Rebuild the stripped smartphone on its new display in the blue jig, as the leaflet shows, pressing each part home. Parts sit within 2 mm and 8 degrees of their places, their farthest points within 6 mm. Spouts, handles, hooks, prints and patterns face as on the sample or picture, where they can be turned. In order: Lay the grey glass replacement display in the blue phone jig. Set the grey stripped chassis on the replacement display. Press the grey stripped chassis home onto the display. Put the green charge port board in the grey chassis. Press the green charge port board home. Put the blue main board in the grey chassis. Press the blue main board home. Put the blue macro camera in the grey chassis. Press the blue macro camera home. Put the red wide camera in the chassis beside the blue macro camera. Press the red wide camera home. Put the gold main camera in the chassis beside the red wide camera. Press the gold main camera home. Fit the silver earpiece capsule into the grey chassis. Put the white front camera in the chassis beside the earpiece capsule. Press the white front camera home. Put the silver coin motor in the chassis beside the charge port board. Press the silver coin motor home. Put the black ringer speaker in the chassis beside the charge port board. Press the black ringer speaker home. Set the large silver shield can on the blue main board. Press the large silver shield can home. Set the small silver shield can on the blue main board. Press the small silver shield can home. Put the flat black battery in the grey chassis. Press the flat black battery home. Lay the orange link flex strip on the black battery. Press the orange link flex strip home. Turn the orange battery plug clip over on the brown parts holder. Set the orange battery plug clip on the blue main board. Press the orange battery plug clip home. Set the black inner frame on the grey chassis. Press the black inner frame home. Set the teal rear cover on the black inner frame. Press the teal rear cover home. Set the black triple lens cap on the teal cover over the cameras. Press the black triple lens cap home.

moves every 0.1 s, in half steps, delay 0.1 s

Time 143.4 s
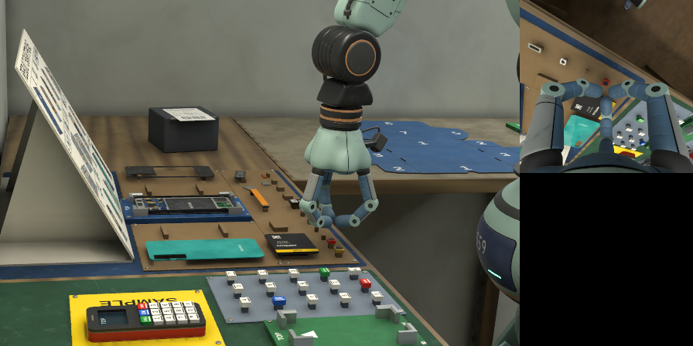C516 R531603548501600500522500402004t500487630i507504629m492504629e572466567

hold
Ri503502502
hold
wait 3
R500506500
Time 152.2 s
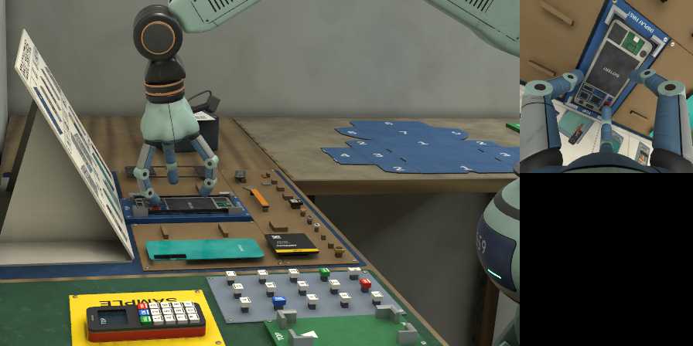C516 R472601581514598512523509403075t500455647i539523646m461523647e540498578

R501516502
R501524502
R501530502
R504534502m497501502
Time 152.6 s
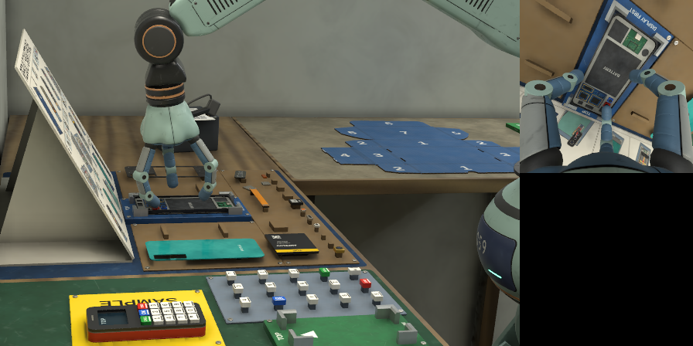C516 R471602581513599511523508403073t500455647i539523646m464522644e539498578

R505534504m495502504
R506532506m493502505
Rm492503506
Rm490503507
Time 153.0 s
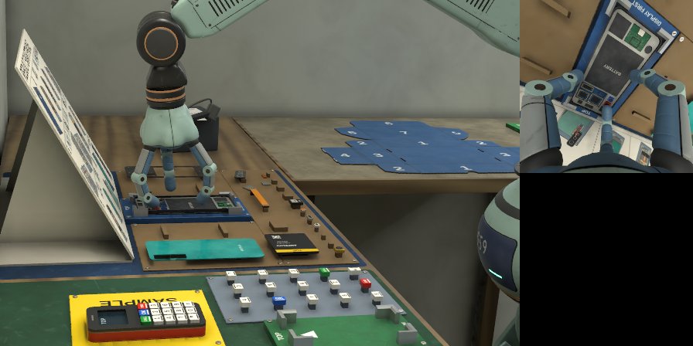C516 R471603581511599510523507403072t500455647i539523646m466521642e540498579

R508520505m489504507
R508508505m488504507
R505498504m487504506
R502490503m488504504
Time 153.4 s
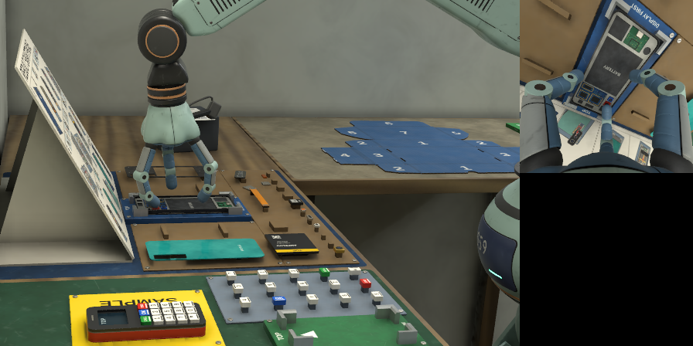C516 R472602581511599510523507403073t500455647i539523646m464522646e540497579

R500488500
R500488500
R500492500m504499498
Rm507498497
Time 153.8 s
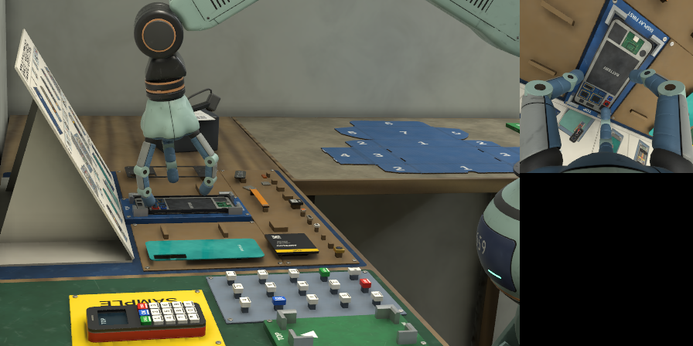C516 R472599581514598512523509403081t500455647i539523646m452525650e540497578

R500500500m507498497
hold
hold
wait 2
R510500494t500508494i490494488m510494488
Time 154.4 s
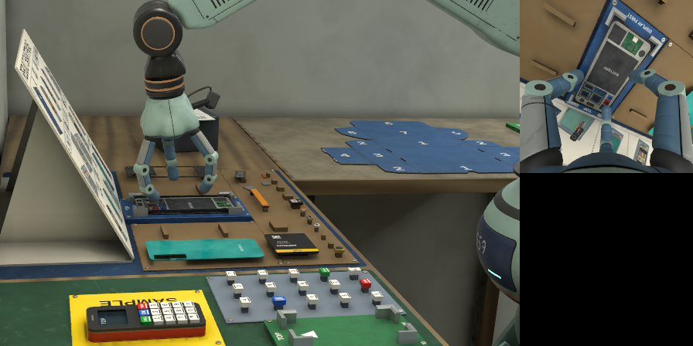C516 R472599581514598512523509403075t500455647i539523646m460523647e540497578

R524500485498500501500t500512489
R544500469498500504500t500512487i490494488m511494488
R563502457496500505500t500510491i491495494m510494494
R580502446496502505500i490495498m510494498
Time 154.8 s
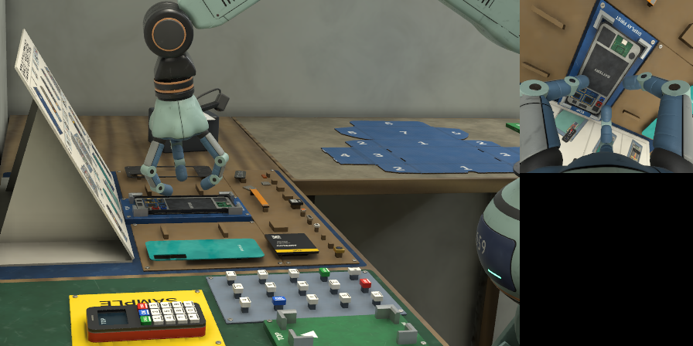C516 R479599576512599511523508403049t500467635i528516634m472516634e546489576

R590502440496502505500t500504499i489494499m509495499
R593502438495500503500t500503500i491494500m507496500
R593502438493500504500t500505500i495497500
R592502436493502504500t500507500i497498500m505497500
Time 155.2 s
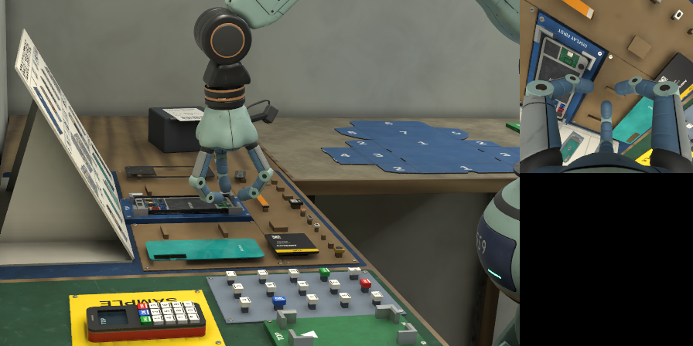C516 R498599563508599508522506403028t500473633i516509633m482510633e557477571

R594502435493502504500i498499500
R592502436493500504500t500504500
R593500438493500504500t500504500
R583500444495502503500t500500499i499499499m501499499
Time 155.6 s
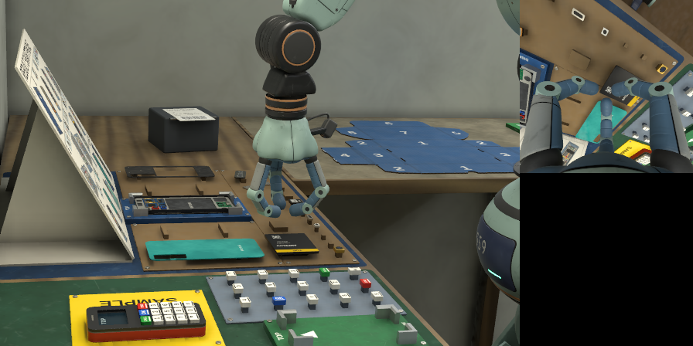C516 R519600549504600504521503402019t500480633i514508633m486508633e568468566

R571502452497502502500t500503498i495497497m505497497
R551508465497500502500t500501500i499500500m500500499
R531514478t500504499i496498498m504498498
R512516490t500502501i503502501m497502501
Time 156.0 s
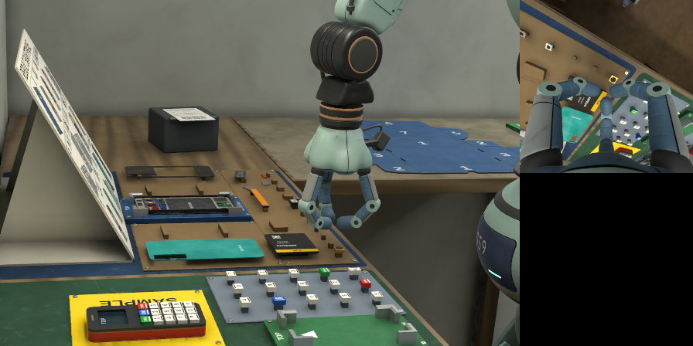C516 R532600540501600502520501402013t500482632i511506631m489506631e573466564

R503516498
hold
hold
R500500500
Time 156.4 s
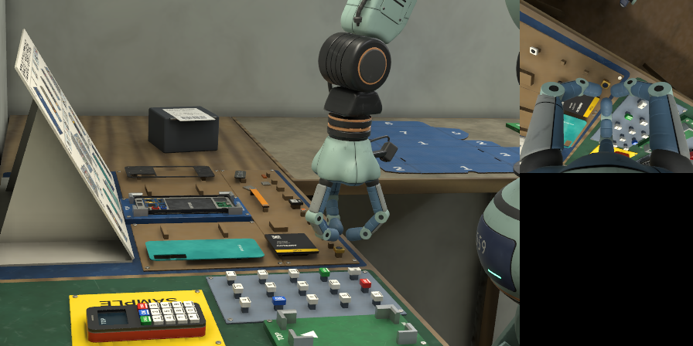C516 R533603539501600501520501402016t500484633i514508632m486508632e572467563

hold
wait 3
R500506500498500501500
R499510503498498501500
R499514503
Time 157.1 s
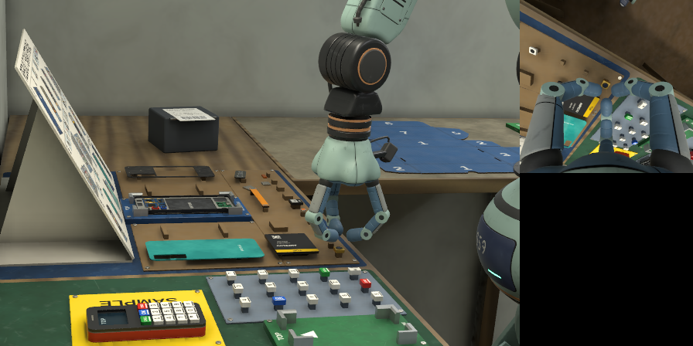C516 R533604539501600501520500402017t500484633i514508632m486508632e572467563

R501514502500498500500
R501514502
R500510500
R500506500
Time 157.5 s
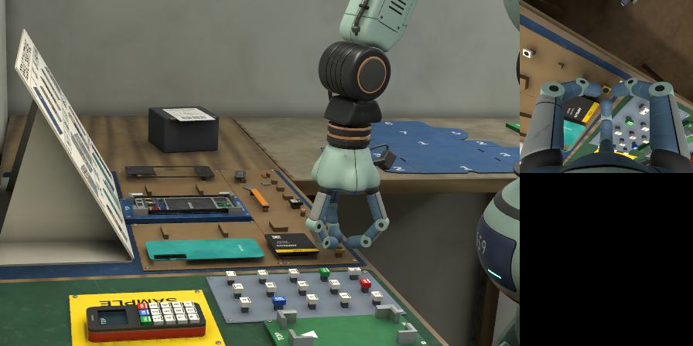C516 R534607539501600500522500402017t500484633i514508632m486508632e570468562

R500504500
hold
hold
hold
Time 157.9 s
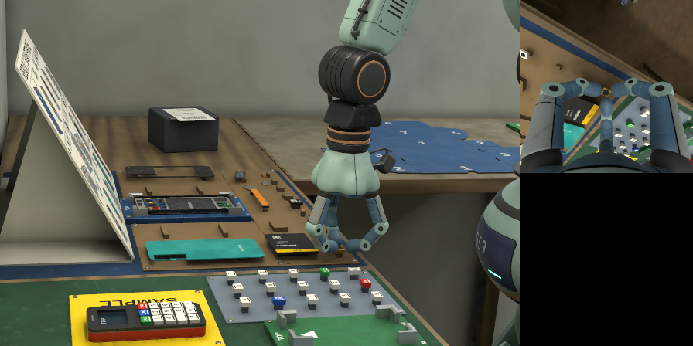C516 R534608539501600500522500402017t500484633i514508632m486508632e569469561

Rt500505500i496498500m504498500
hold
Rt500505500i496498500m504498500
Rt500505500i496497500m504498500
Rt500501499i499499499m501499499
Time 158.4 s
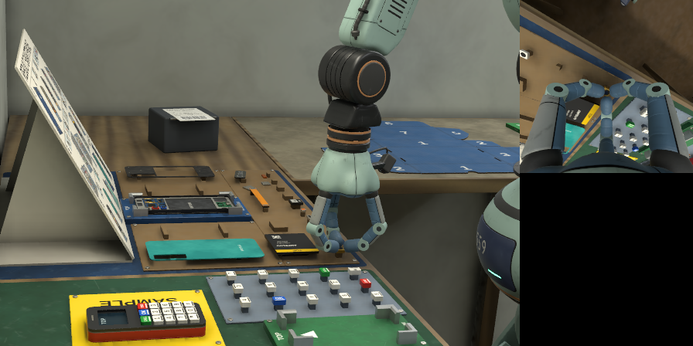C516 R534608539501600500522500402010t500488634i512507633m489507633e569469562

hold
hold
hold
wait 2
R500492500
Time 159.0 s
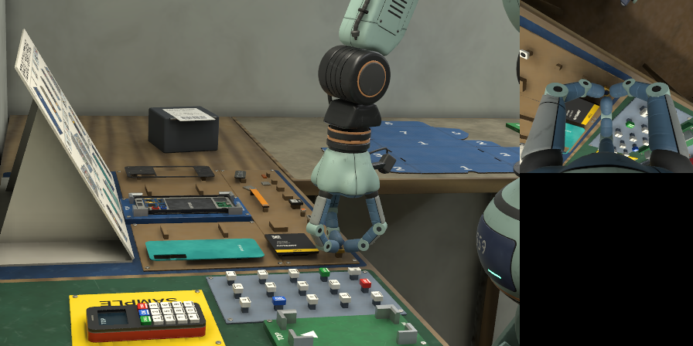C516 R534608539501600500522500402010t500488633i512507633m488507633e569469561

R500484500
R496478500
R487476506498500501500
R469484515
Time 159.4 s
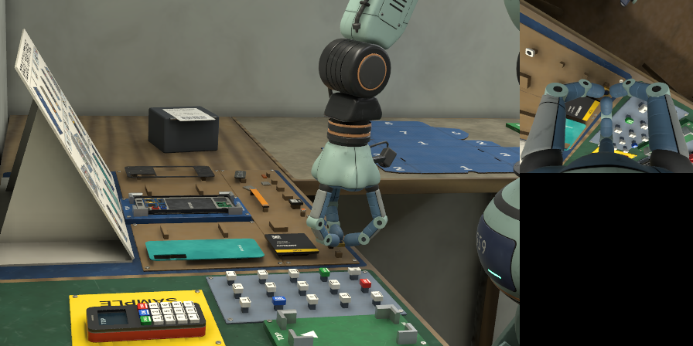C516 R533605539501600500522500402010t500488633i512507633m488507633e571467563

R449492524497500499500
R427498535498500501500
R411502543497500502500
R403502546
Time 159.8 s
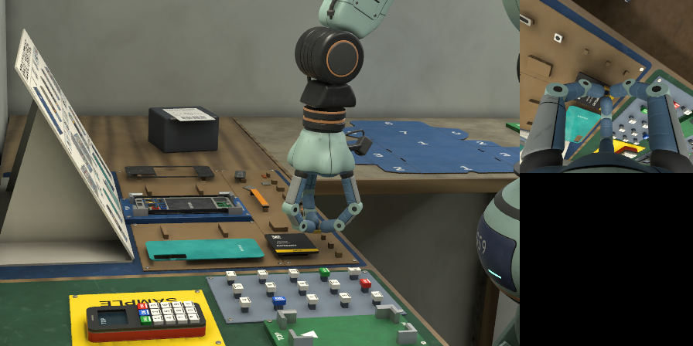C516 R520602546500600498522498402010t500488633i512507633m488507633e566470567

R398502549498500504500
R400502548498500504500
R400500548498500504500
R400500548498500504500
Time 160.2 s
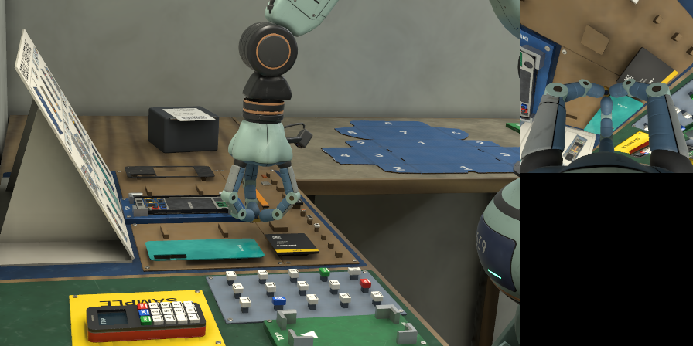C516 R498603556499600495522496402010t500488633i512507633m488507633e556478572

R400502548498500504500
R400502548498500504500
R402502547498500504500
R413502542498500504500
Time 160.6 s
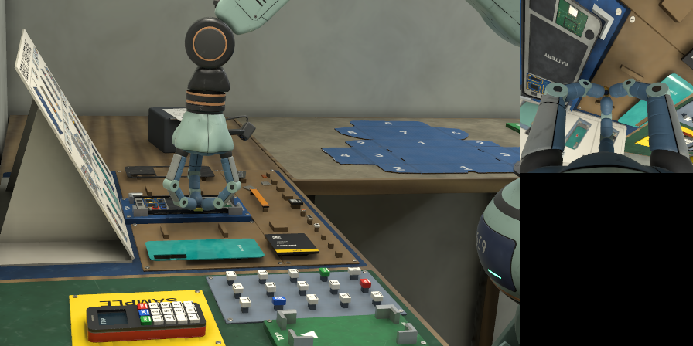C516 R479603565498600494522494403010t500488633i512507633m488507633e548486576

R427502535498500504500
R449500524
R470500512
R487500506
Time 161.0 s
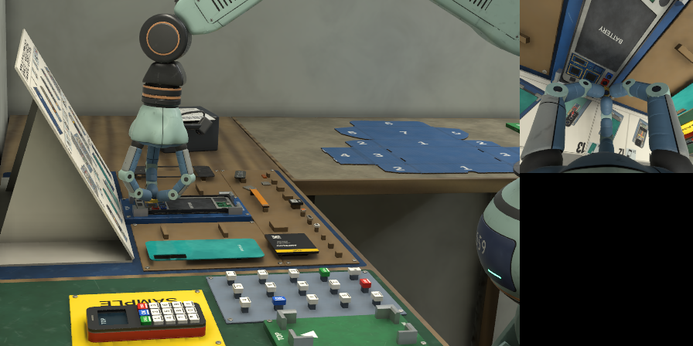C516 R463603573496600492522493403010t500488633i512507633m488507633e540497580

hold
R500500500498500501500
hold
hold
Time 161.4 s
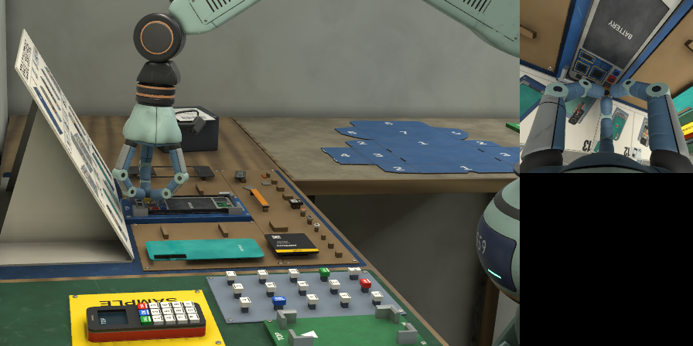C516 R461603574496600492522493403010t500488633i512507633m488507633e539498581

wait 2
R501506497502500499500
R500510496
R498512497502500499500
R499512498
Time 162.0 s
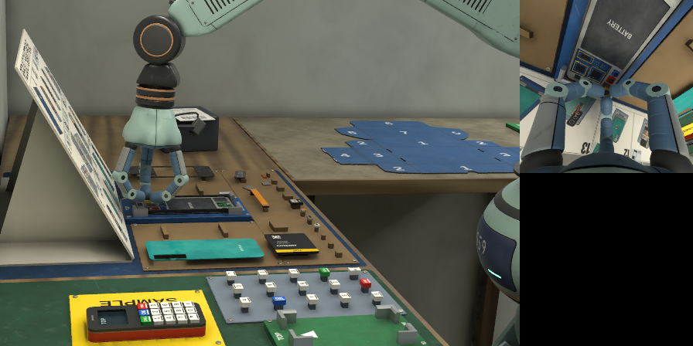C516 R461604573496600492522493403010t500488633i512507633m488507633e539499580

R500510500
R500506500
R500504500
hold
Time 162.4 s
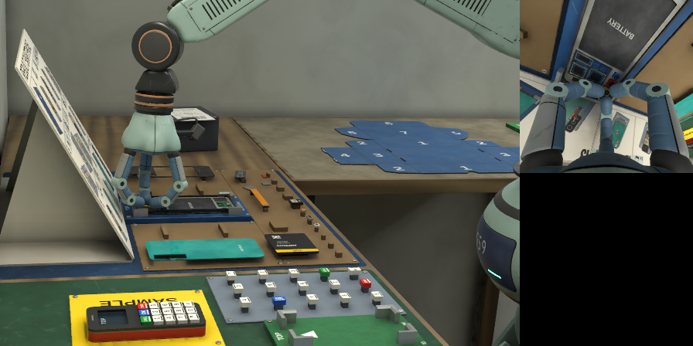C516 R461607573496600492522494403010t500488633i512507633m488507633e538500580

hold
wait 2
Rt500499500i499500500m501500500
Rt500498500i502501500m498501500
Rt500497500i503502500m497502500
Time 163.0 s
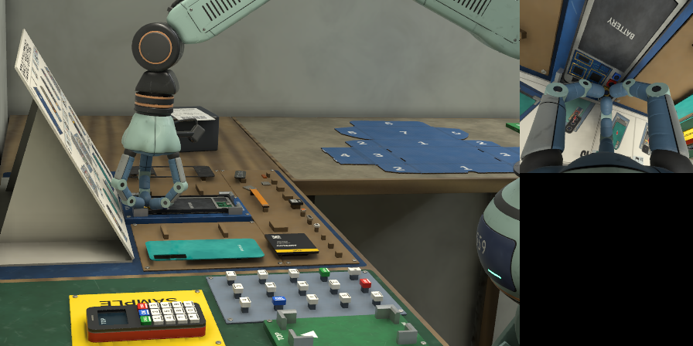C516 R461607573496600492522494403010t500488633i512507633m488507633e538500580

Ri502501500
hold
Rt500499500
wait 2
R500482500t500488500i510506500m489506500
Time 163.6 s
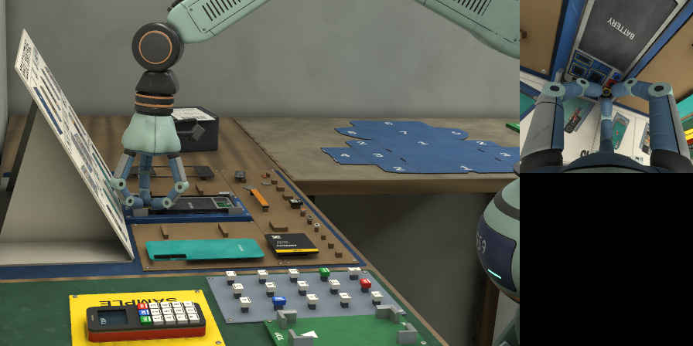C516 R461607573496600492522494403016t500485633i514508633m486509632e538500580

R500464500t500481504i520511509m475514510
R505464504505500497500t500476511i524514514m475514514
R511478510509500492500t500480513i518510512m483509512
R522486519516500485500m494503505
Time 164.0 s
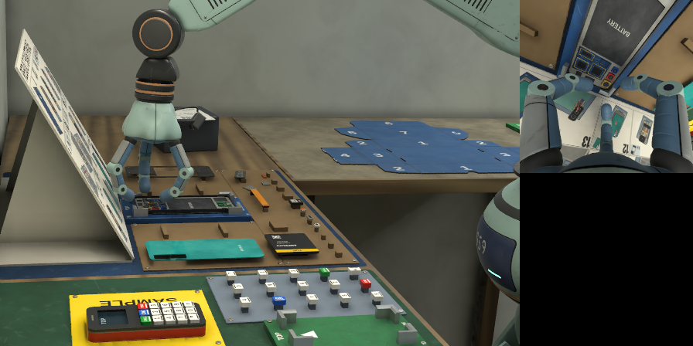C516 R461601573497600494522495403055t500467638i530518641m467519641e540498580

R529490527524500478500
R528492525522500479500
R523498521518500484500
R513500513511500491500
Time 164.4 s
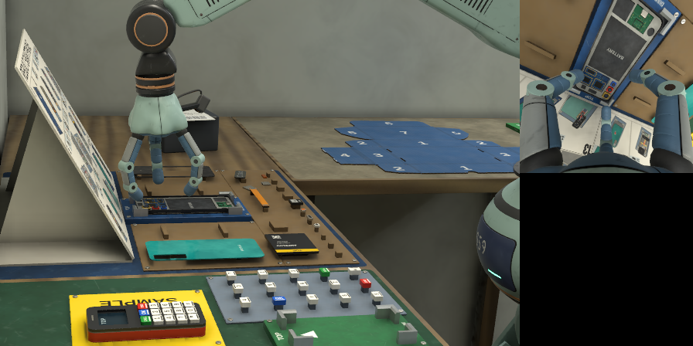C516 R467598579512599509522507403075t500455647i539523647m460523646e539500578

hold
hold
hold
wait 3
R500506500
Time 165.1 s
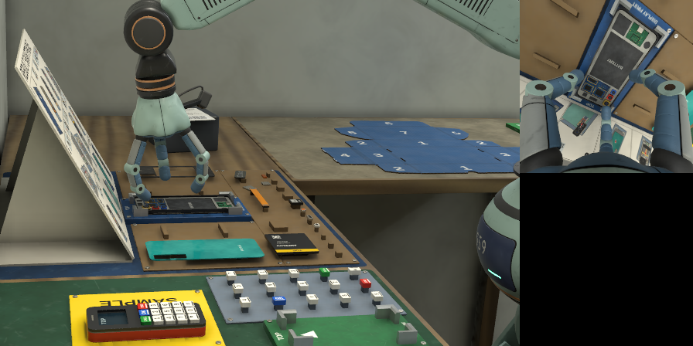C516 R469598580514598513523509403075t500455647i539523647m460523646e539500578

R498510501
R498512501
R500510500
R500510500
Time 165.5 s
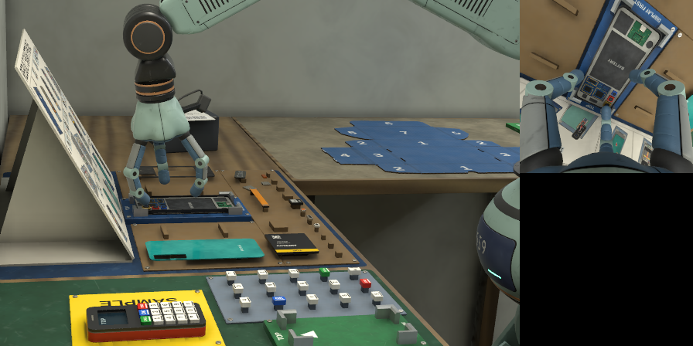C516 R468600580514598513523509403075t500455647i539523647m460523646e538501578

R500510500
R500516500
R501524502m499501501
R504530502
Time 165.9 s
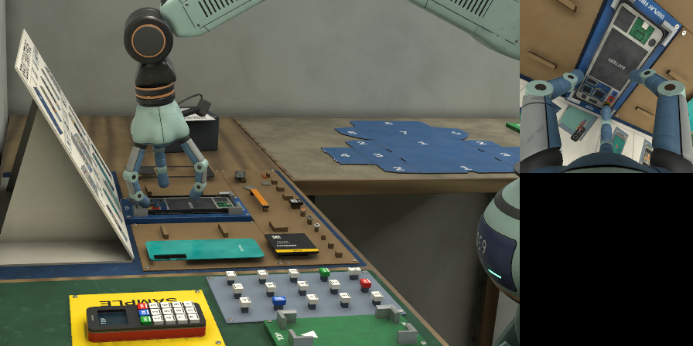C516 R468602580513598512523509403073t500455647i539523647m463521644e538502578

R505534504m497502503
R505534504m495503504
R508534505503500493500m494503505
Rm492504506
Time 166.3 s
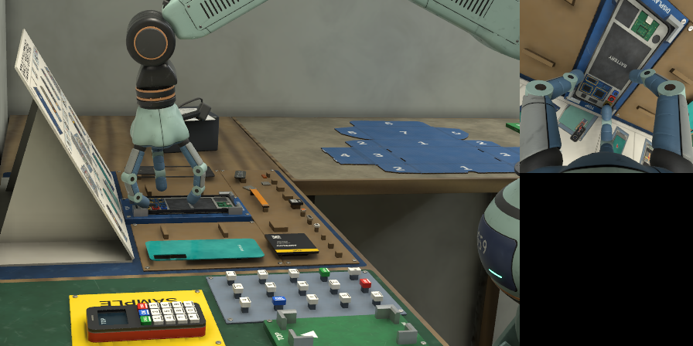C516 R467603580510599510522507403071t500455647i539523647m465521643e538502578

R508530505m491504507
R508520505m489505507
R508510505m488505507
R508500505m488506506
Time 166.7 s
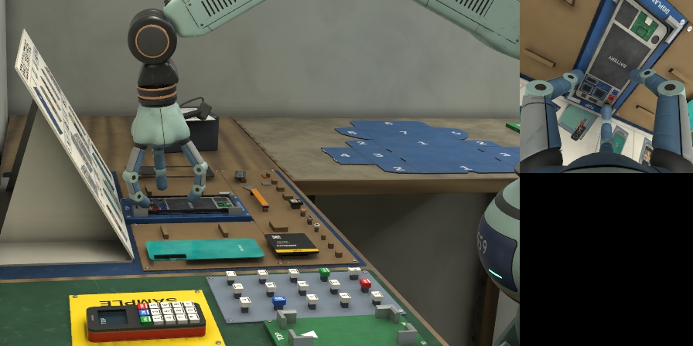C516 R468602580510599510522507403072t500455647i539523647m464521646e538501578

R504492502m488506504
R500488500
R499488498m492504500
Rm503499498
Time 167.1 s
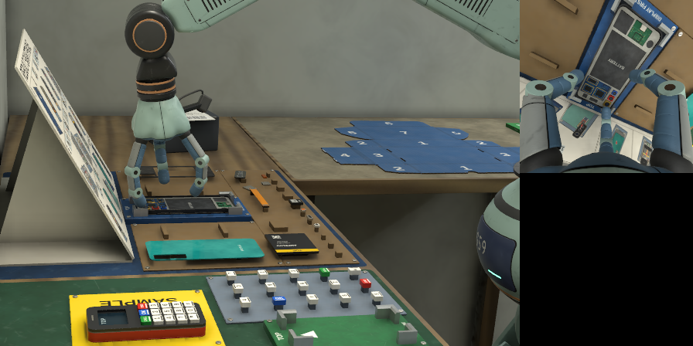C516 R468600580513598511523508403080t500455647i539523647m453527650e538501578

Rm507496497
Rm507496497
Rm504498498
hold
hold
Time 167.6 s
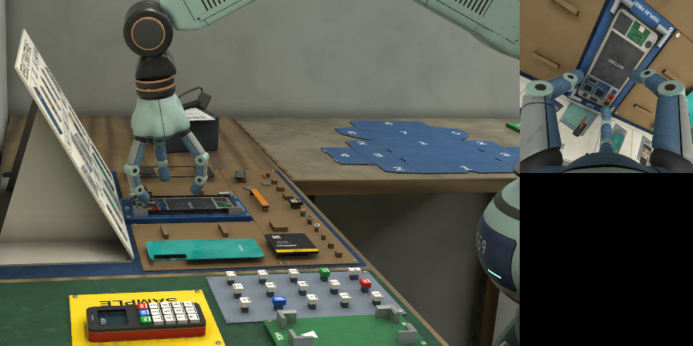C516 R468599580514598512523509403075t500455647i539523647m461523647e538501578

hold
R516500499498512501500t500508494i490494488m510494488
R537500498499528503500t500512489
R566500496499552506500t500512487i490494488m510494488
R590502492495572508500t500510491i491495494m509495494
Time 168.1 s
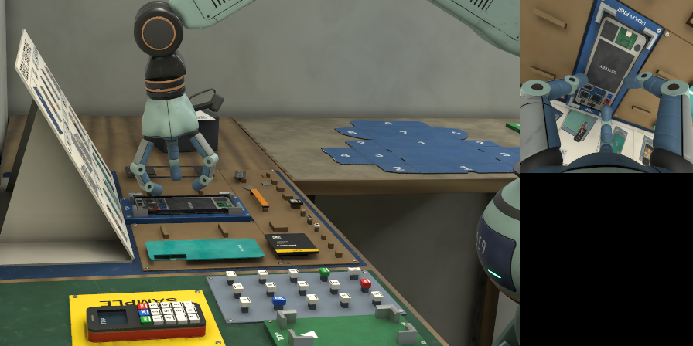C516 R474599580514599510508509401054t500465639i530517636m470517637e540497578

R606500491497584509500i491495497m510495497
R612500492498588508500t500504499i490495499m509495499
R615502490499592510500t500503500i489494500m511494500
R612504490501590509500t500505500i496497500m504497500
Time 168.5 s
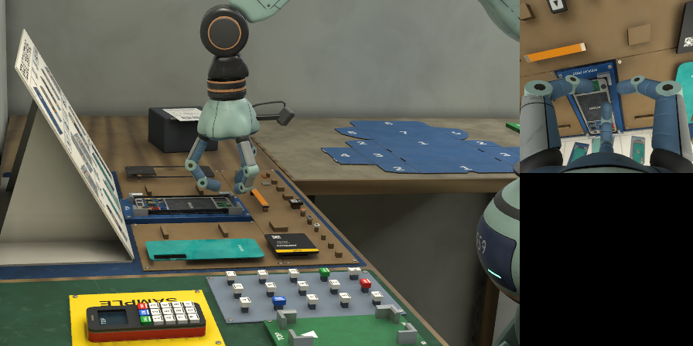C516 R500599577507600500439504421030t500473633i518511633m482511633e557476580

R612502490503588508500t500507500i496497500m505497500
R605504489504584507500i499499499m501499499
R580508491503564505500t500507495i489494493m511494493
R553514494501542502500t500504499i498499500m502499500
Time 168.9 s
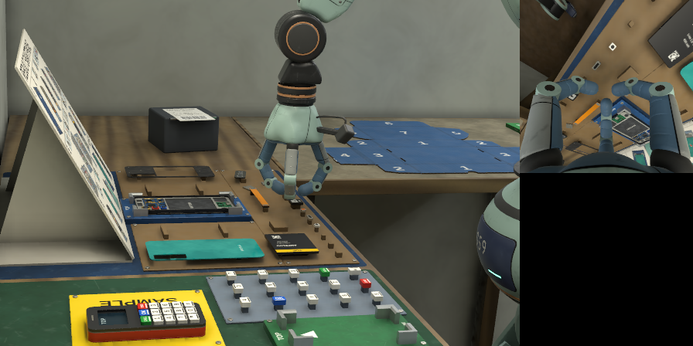C516 R521600575500600500405500469017t500480632i513507631m487507631e570466579

R525518498500522500500t500504500
R507516500
R503510501t500505497i492496495m507496495
R500504500t500513491i481489484m518489484
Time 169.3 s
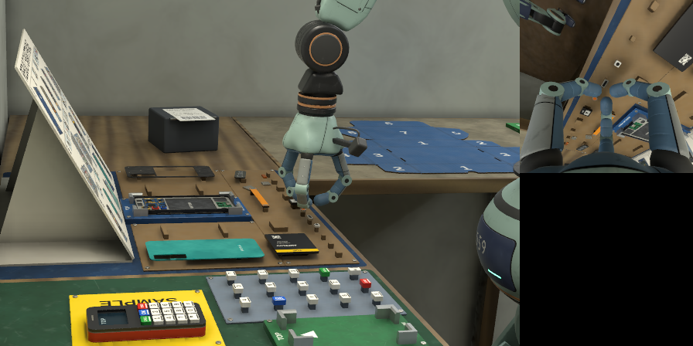C516 R525603575500600500402500478013t500484632i512507632m488507632e569466579

Rt500500501i502501501m498501501
hold
hold
hold
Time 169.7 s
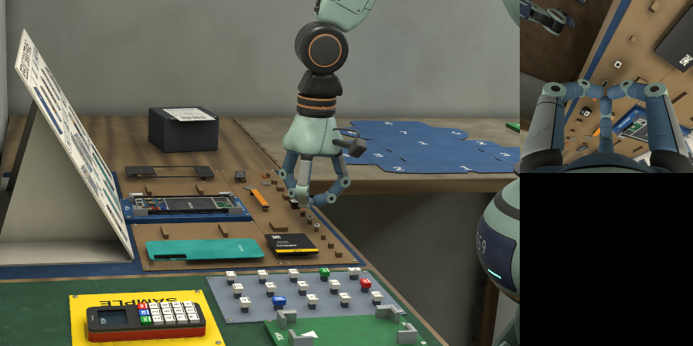C516 R524603575500600500402500478010t500486632i511506631m489506631e569466579

hold
R502506499502500499500
R502512499501500497500
R500514500
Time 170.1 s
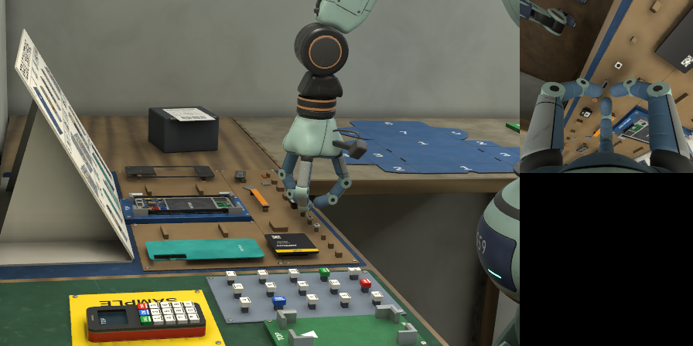C516 R525605575501600501402501478014t500485632i513507632m487507632e568467578

R500514500
R500514500
R500512500
R500508500
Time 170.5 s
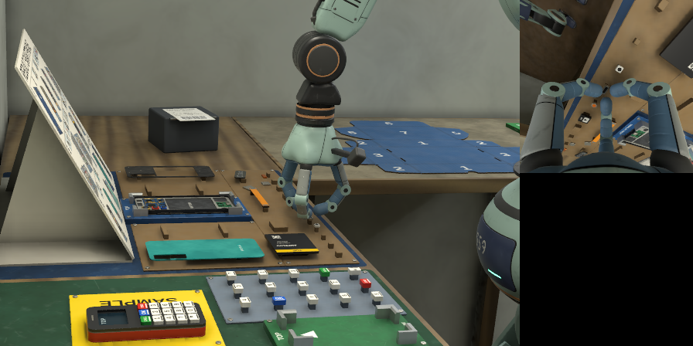C516 R525608575502600501403502478014t500485632i513507632m487507632e566469578

R500504500
hold
hold
Rt500505500i496498500m504498500
hold
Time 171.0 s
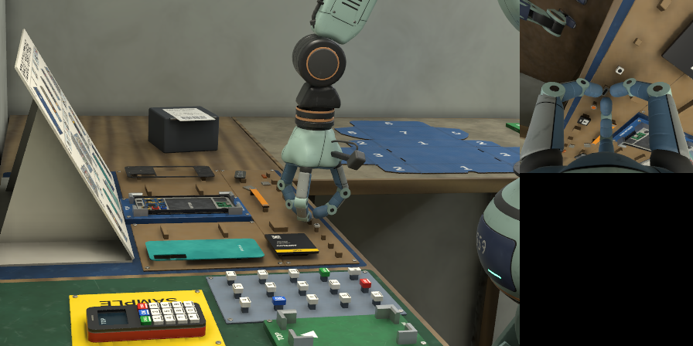C516 R525608575502600501403502478013t500486632i512507632m488507633e565469578

Rt500505500i496498500m504498500
Rt500504500i496498500
Rt500500499i498499498m502499498
hold
hold
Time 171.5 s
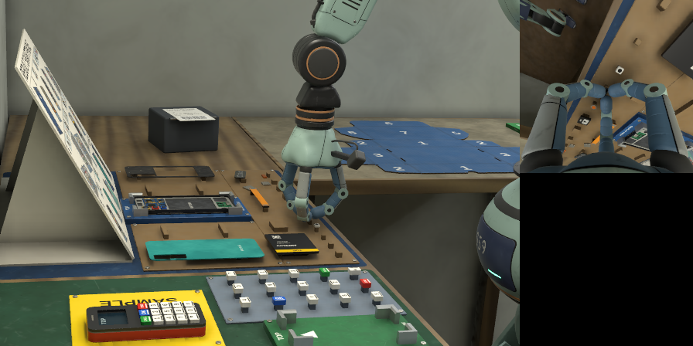C516 R525608575501600501403502478007t500489633i510506634m489506634e565469578

Rt500501499
hold
hold
R500492500
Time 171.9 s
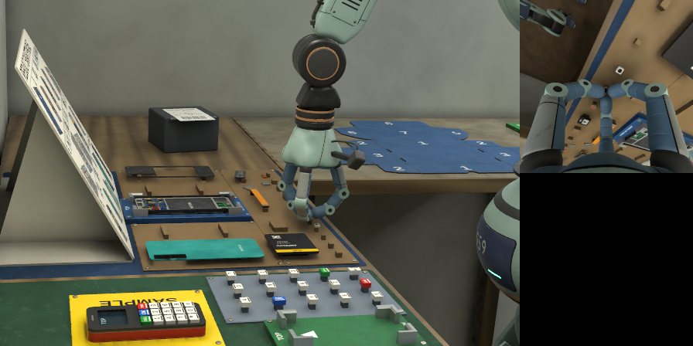C516 R525608575502600501403502478008t500488632i510506632m490506633e565469578

R500484500
R494478499
R486476500
R463484502501500502500
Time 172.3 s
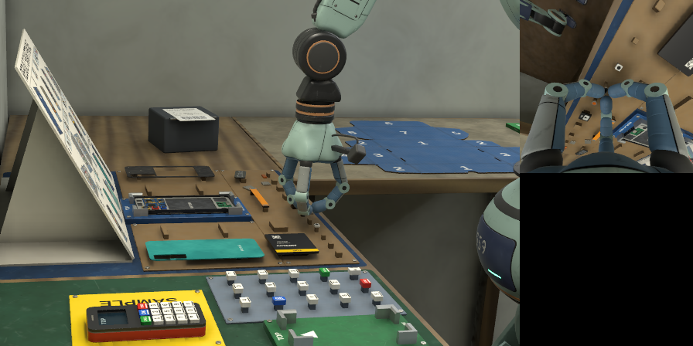C516 R524605575501600501402502478008t500488632i510506632m490506633e567467578

R441492505499500503500
R419500507498500504500
R403502508499500506500
R394502506500500507500
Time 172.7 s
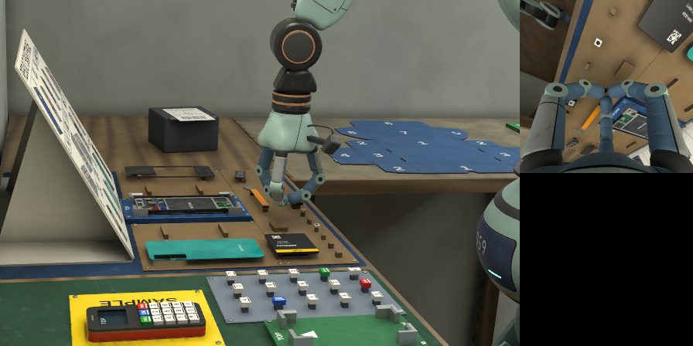C516 R509603576499600500402499478008t500488632i510506632m490506633e561472579

R394502506498500508500
R396502508498500508500
R394502509498500508500
R393502507498500508500
